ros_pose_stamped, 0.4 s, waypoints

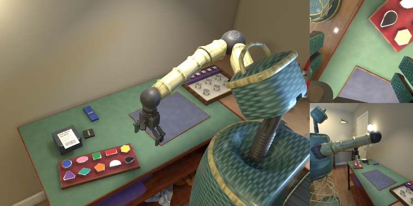R 538 -28 196, 0 0 -100, 99 16 0, 112. Camera -117 576 1156, 55 -53 -65, -67 -75 4
pose: {position: {x: 0.5381, y: -0.0283, z: 0.1964}, orientation: {x: -0.650, y: -0.760, z: 0.001, w: 0.001}}
gripper: {position: 0.1119}

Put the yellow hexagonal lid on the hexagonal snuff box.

finished: true
